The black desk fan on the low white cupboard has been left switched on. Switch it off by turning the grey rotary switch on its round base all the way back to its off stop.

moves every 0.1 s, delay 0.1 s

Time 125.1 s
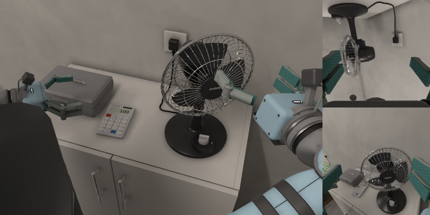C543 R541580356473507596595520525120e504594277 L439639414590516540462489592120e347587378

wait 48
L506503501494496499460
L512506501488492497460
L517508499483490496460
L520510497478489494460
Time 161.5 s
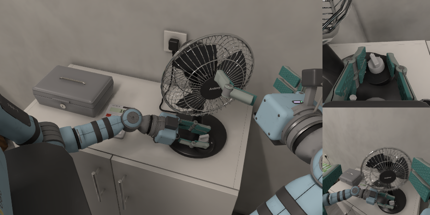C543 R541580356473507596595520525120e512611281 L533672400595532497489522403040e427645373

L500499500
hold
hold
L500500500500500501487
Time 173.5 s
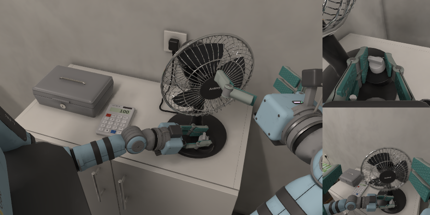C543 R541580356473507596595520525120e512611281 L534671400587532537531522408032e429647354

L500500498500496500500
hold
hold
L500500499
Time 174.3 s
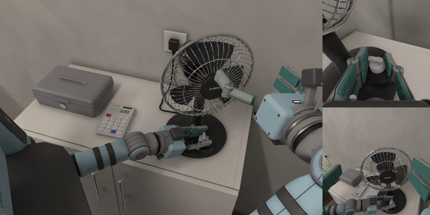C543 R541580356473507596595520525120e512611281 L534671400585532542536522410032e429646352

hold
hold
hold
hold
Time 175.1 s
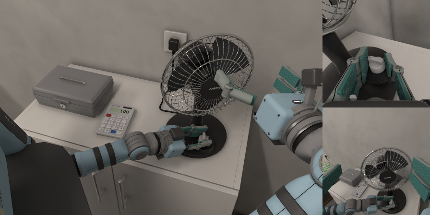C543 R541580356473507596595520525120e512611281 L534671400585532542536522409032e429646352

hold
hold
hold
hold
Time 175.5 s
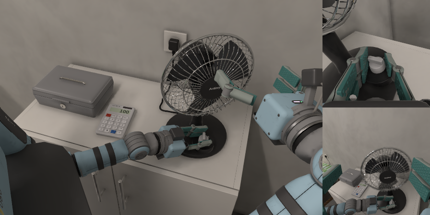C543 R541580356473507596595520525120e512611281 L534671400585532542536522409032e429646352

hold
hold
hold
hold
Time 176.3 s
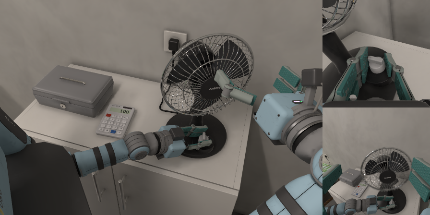C543 R541580356473507596595520525120e512611281 L534671400585532542536522409032e429646352

hold
hold
hold
hold
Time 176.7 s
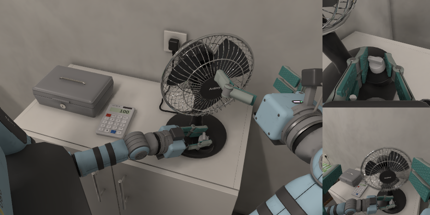C543 R541580356473507596595520525120e512611281 L534671400585532542536522409032e429646352

hold
hold
hold
hold
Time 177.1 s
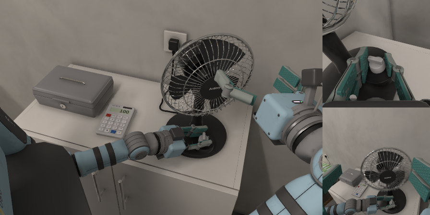C543 R541580356473507596595520525120e512611281 L534671400585532542536522409032e429646352

hold
hold
hold
hold
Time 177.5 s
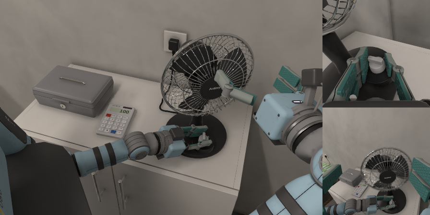C543 R541580356473507596595520525120e512611281 L534671400585532542536522409032e429646352

hold
hold
hold
hold
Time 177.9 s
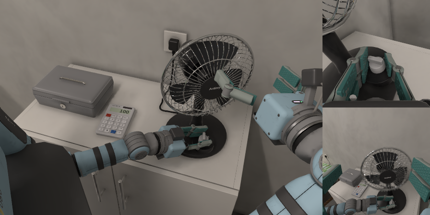C543 R541580356473507596595520525120e512611281 L534671400585532542536522409032e429646352

hold
hold
hold
hold
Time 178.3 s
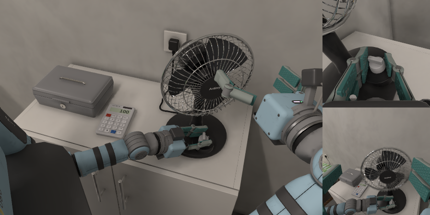C543 R541580356473507596595520525120e512611281 L534671400585532542536522409032e429646352

hold
hold
hold
hold
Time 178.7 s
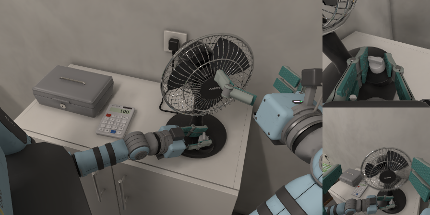C543 R541580356473507596595520525120e512611281 L534671400585532542536522409032e429646352

hold
hold
hold
L500500499500500500510
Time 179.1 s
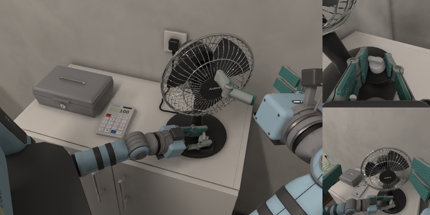C543 R541580356473507596595520525120e512611281 L534671400585532542536522409032e429646352

L500500499500500500508
L500500499
hold
L500500500
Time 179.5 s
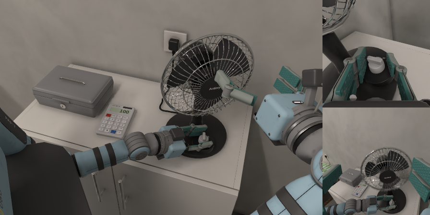C543 R541580356473507596595520525120e512611281 L534671400585532542536522409040e429646352

L500500500500503500500
L500500500500507500500
L499500501500510500500
L499500501500511500500
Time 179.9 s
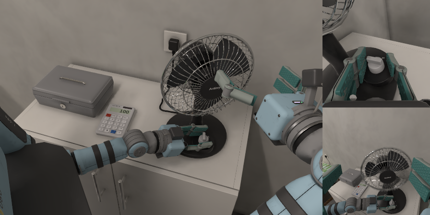C543 R541580356473507596595520525120e512611281 L534671400588532536530522407040e429647354

L499500501500512500500
L499500501500513500500
L500499501500515500500
L500499501500517500500
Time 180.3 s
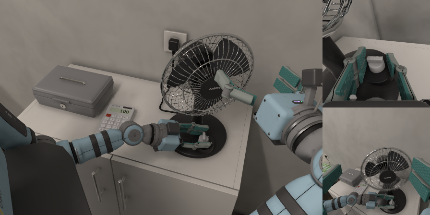C543 R541580356473507596595520525120e512611281 L533672400593532516509522403040e426647364

L500499501500518500500
L499500501500517500500
L499500501500514500500
L500499501500511500500
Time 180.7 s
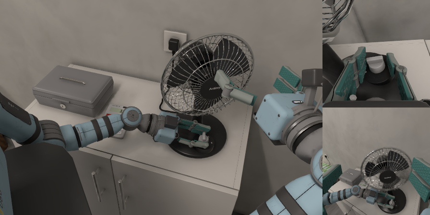C543 R541580356473507596595520525120e512611281 L533672401595532493485523404040e427644375

hold
hold
hold
L499499500500500500488
hold
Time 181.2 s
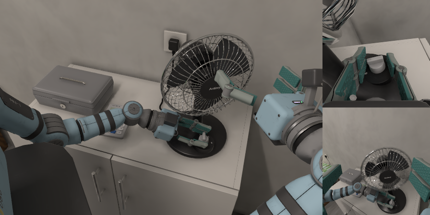C543 R541580356473507596595520525120e512611281 L533671401594532489481523404040e428643377

L500500500
hold
L500500499500498500500
L500501499500493500500
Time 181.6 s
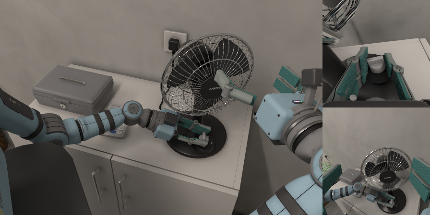C543 R541580356473507596595520525120e512611281 L533671401594532489481522404032e428643377

L500501498500488500500
L501501498500484500500
L501501498500483500500
L501501498500484499500
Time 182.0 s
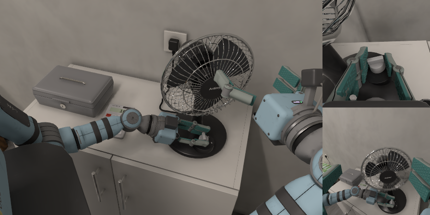C543 R541579355473507596595520525120e512611281 L533671400594533509501522402032e426646367

L501501498500485499500
L500501498500487500500
L500500498500489500500
L500500498500489500500
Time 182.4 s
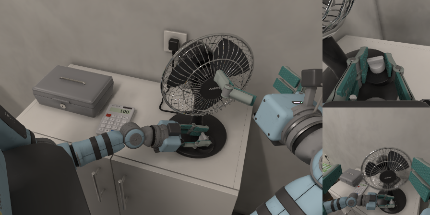C543 R541580355473507596595520525120e512611281 L533671400590532530524522405032e428647357

L501500498500491500500
L501500498501494499500
L500500498501497499500
hold
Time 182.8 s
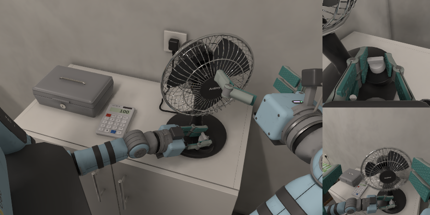C543 R541580356473507596595520525120e512611281 L534671400586532541535522409033e429647353

L500500498500499500500
hold
hold
hold
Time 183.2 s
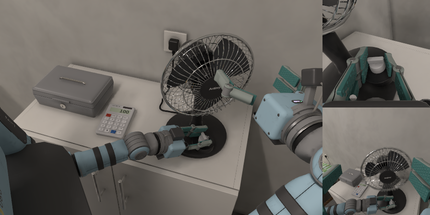C543 R541580356473507596595520525120e512611281 L534671400585531542537522410032e429646352

L500500499
hold
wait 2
L500500499500500500510
L500500499500500500508
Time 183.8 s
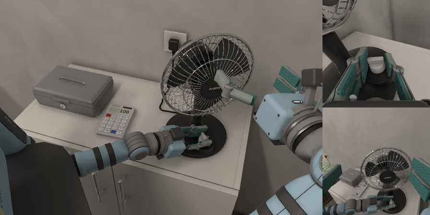C543 R541580356473507596595520525120e512611281 L534671400585531542537522410032e429646352

hold
hold
hold
L497499498500501500500
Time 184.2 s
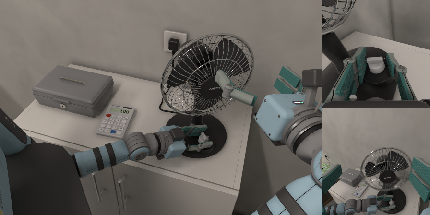C543 R541580356473507596595520525120e512611281 L534671400585531542537522410041e429646352

L493499497500503501500
L488497496500505501500
L482495495500507501500
L473492494499509502500
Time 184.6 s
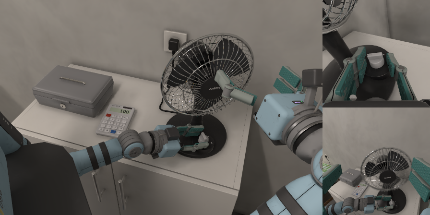C543 R541580356473507596595520525120e512611281 L528670398587533536530522407041e423648352

L465489495499511503530
L463486498499512504500
L463485502499511505540
L464485505499510506540
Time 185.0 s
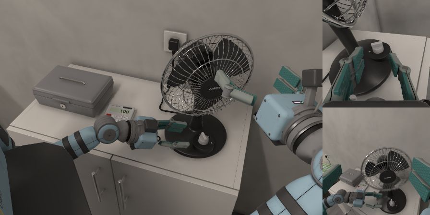C543 R541580356473507596595520525120e512611281 L512664397589539521513522403067e407651359

L466485506500509506540
L474488505500506505534
L481491504500503504500
L491495502
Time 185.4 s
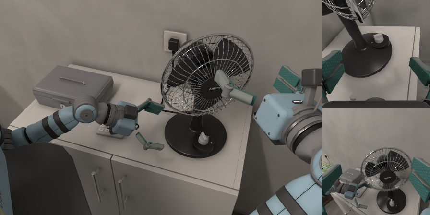C543 R541580356473507596595520525120e512611281 L500659399588547512502522403120e395648372

L498499501
hold
hold
hold
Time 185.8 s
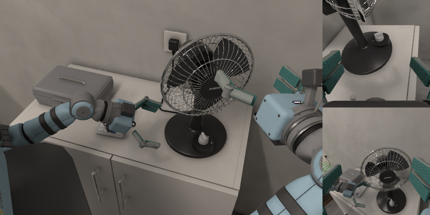C543 R541580356473507596595520525120e512611281 L499659400587547512502522403120e394648373

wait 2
L499499501
hold
L500500500
hold
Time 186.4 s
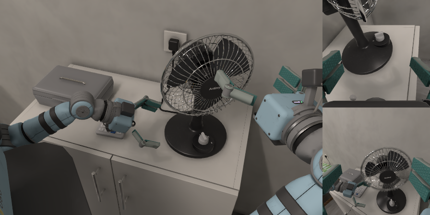C543 R541580356473507596595520525120e512611281 L499659400587547512502522403120e394648373

hold
hold
hold
hold
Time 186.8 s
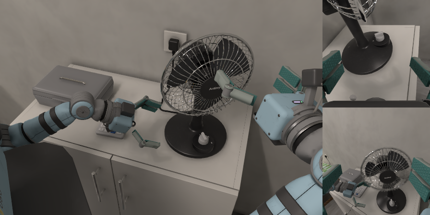C543 R541580356473507596595520525120e512611281 L499659400587547513502522403120e394648373

hold
hold
hold
hold
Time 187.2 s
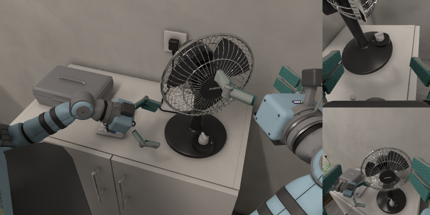C543 R541580356473507596595520525120e512611281 L499659400587547513502522403120e394648373

done
